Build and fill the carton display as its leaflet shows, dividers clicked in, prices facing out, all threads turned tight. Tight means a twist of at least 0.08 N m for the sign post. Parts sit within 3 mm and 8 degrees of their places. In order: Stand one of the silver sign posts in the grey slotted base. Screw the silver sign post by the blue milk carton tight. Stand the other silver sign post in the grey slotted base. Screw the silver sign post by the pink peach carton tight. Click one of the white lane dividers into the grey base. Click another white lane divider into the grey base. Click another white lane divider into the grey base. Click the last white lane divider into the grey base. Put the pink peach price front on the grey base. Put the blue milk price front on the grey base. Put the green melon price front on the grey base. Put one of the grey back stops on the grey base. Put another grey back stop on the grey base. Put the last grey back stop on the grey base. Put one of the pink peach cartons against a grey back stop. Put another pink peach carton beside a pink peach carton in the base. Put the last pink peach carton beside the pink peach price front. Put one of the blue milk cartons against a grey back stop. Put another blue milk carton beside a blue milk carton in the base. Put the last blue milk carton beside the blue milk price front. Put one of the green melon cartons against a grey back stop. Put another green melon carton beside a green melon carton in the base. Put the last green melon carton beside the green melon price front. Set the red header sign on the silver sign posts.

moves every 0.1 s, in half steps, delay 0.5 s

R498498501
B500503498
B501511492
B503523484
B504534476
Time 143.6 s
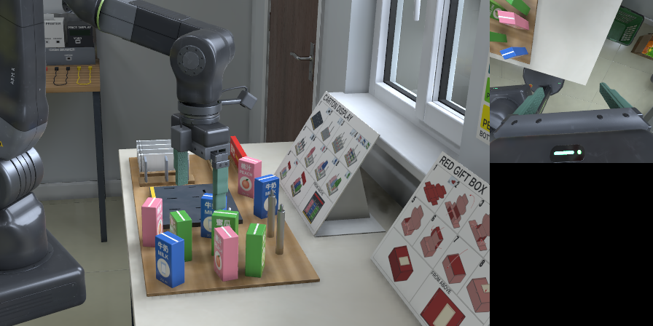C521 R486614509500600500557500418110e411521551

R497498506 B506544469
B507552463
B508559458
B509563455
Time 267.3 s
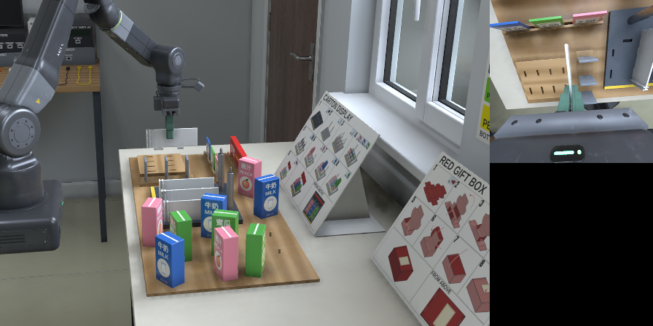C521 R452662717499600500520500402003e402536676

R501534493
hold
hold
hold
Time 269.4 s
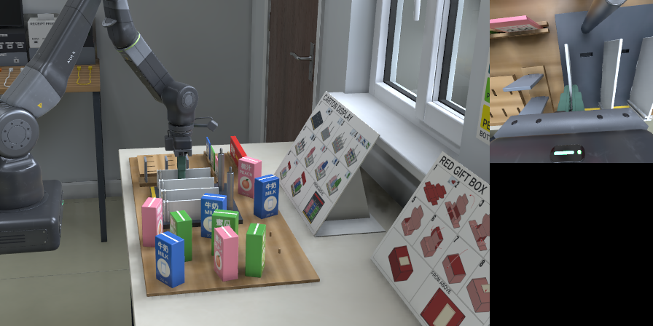C521 R460681694500600500520500402003e416544676

hold
R499494498
hold
hold
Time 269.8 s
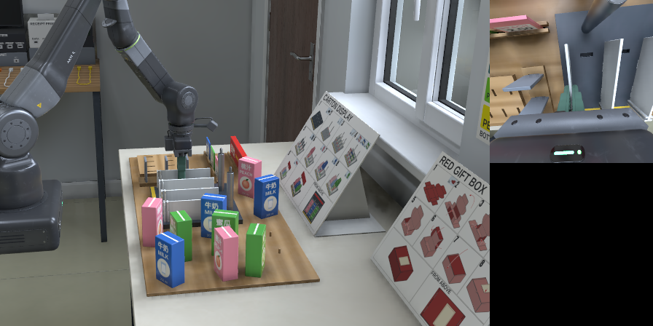C521 R460682694500600500520500402003e416544676

R499498498
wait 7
R499498498500500500521
hold
hold
hold
hold
hold
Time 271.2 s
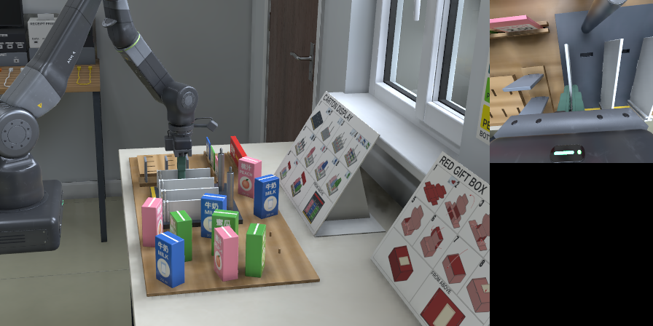C521 R460682694500600500520500402003e416544676

R497492499
R499464498
R499440498502498499500
R499444498502490499500
R504464503500480500500
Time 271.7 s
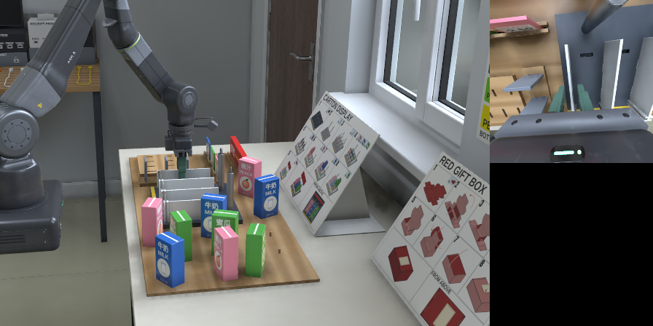C521 R460682694500600500520500402024e416544676

R510478510500470500500
R515482515500462500500
R522486522500450500500
R531488531500438500500
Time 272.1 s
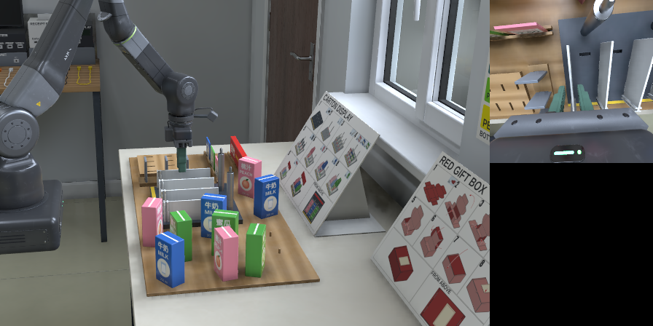C521 R460672694500600500523500403024e411538671

R534492536500432500500
R536494535500430500500
R536498535500430500500
R536498535500430500500
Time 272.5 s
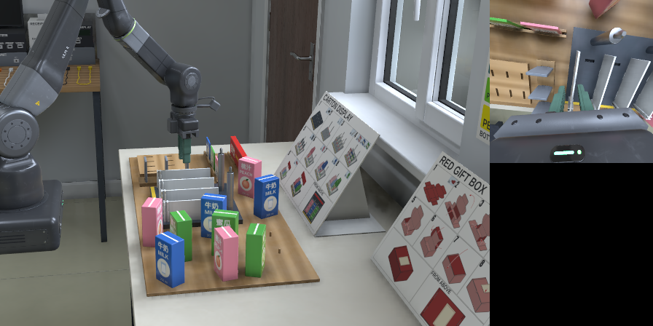C521 R463668697500600500545500411024e410538671

R535500538502430499500
R535500538502430499500
R534504536502430499500
R532508533501436497500
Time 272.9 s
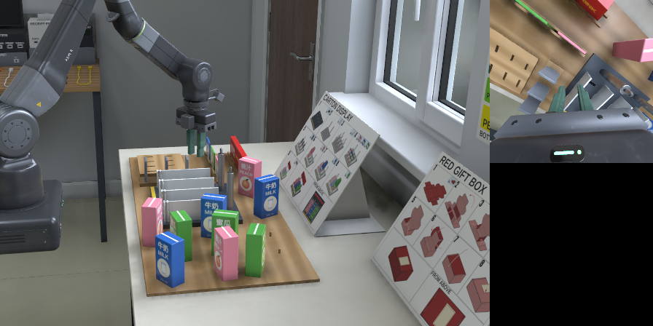C521 R472667706499600500586501450024e414543675

R529516527499458498500
R521520521500480500500
R510512510500492500500
R503502501502498499500
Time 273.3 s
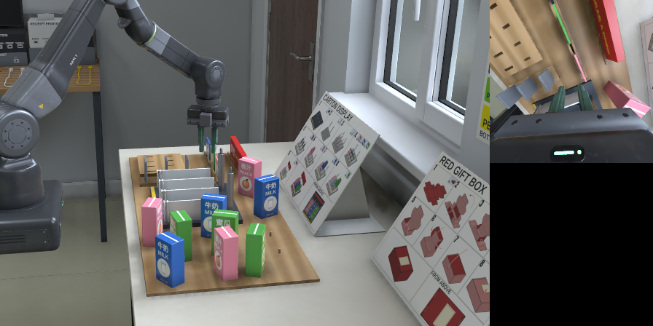C521 R480668714499600500600501500024e419548680

hold
hold
R499518498500500500491
R498538497
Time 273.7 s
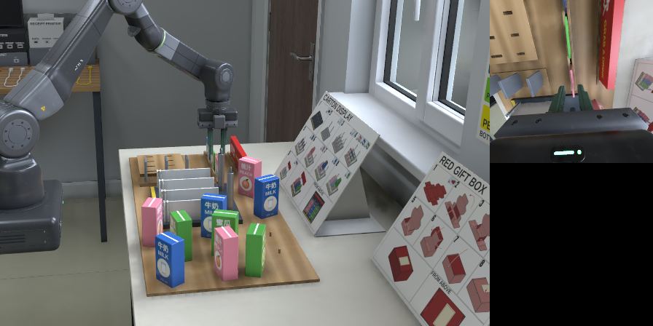C521 R484672719499600499598501521024e422554684

R498544497
R499536498
R499522498
hold
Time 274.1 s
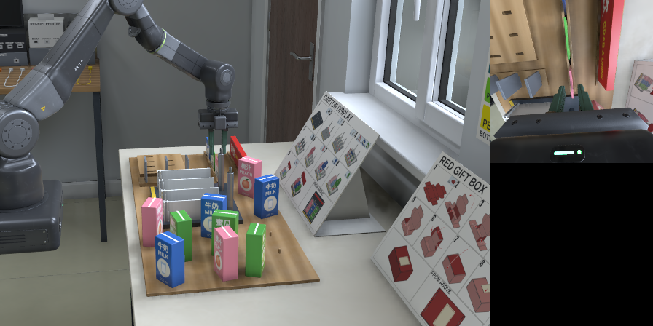C521 R485673719500600500598500521024e423554684

hold
hold
hold
hold
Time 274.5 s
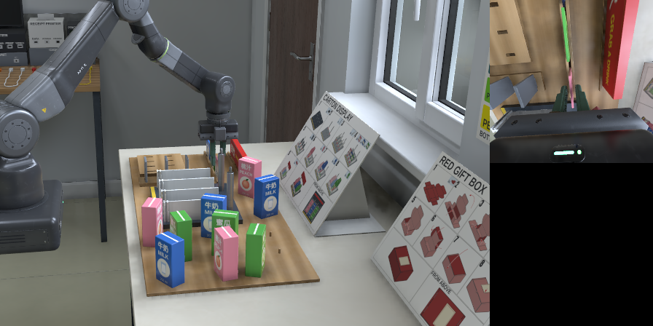C521 R485681719500600500598500521015e426558686

R498498497500500500485
hold
hold
hold
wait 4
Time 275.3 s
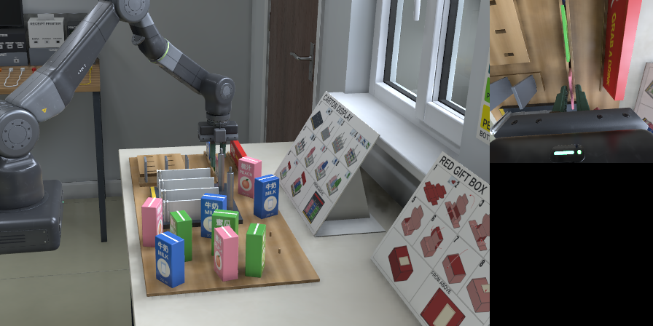C521 R485681719500600500598500521009e426558686

R499482498
R499462498
R494436494
R485422485
R465420467
R445430446
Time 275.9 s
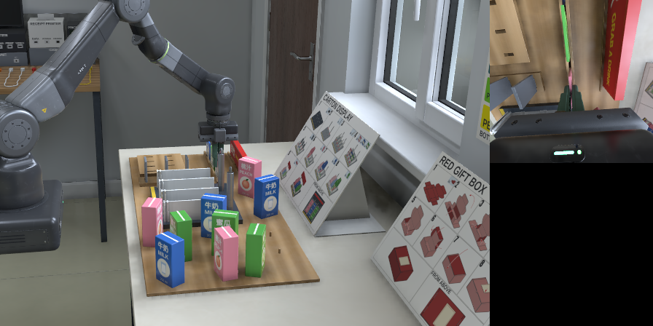C521 R485680719500600500598500521003e425558686

R425450427
R413472414
R407488408
R405496409500502500500
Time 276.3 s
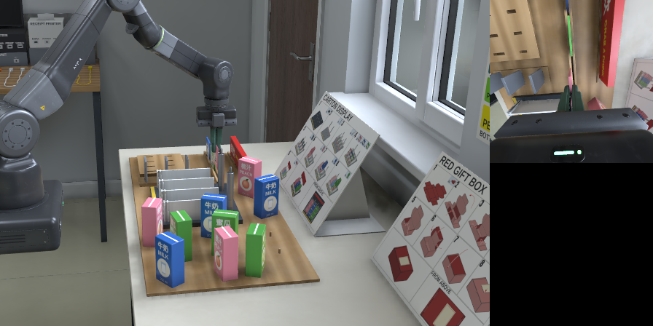C521 R481665716500600500598500521003e418548680

R411502415
R421508425
R448516449
R474522473
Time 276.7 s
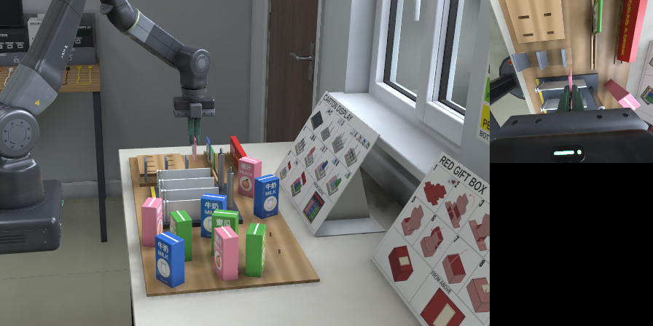C521 R464658699500600500598500521003e405534667

R492516491
R498506497
hold
hold
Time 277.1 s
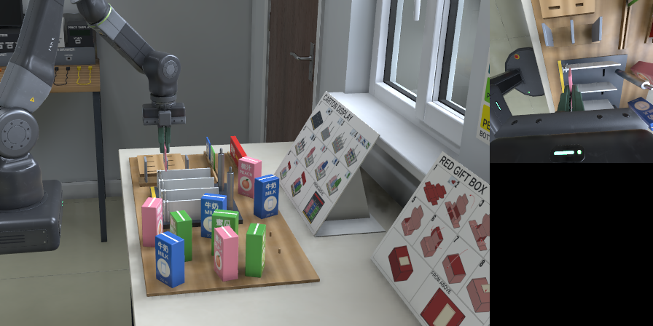C521 R448660683500600501598499520003e397528659

hold
R499502498
R499506498
R499508498
R499508498
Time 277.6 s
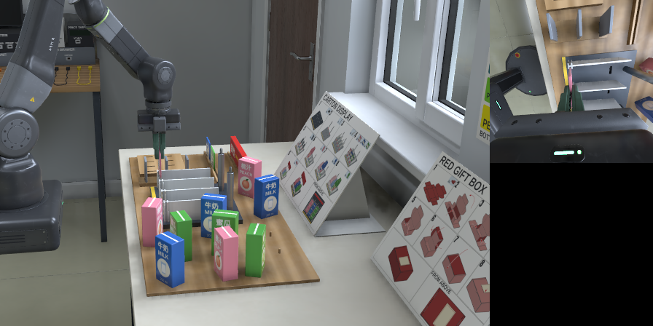C521 R447662682500600500598500520003e398528660

R499506498
hold
hold
R497502499
R497516499
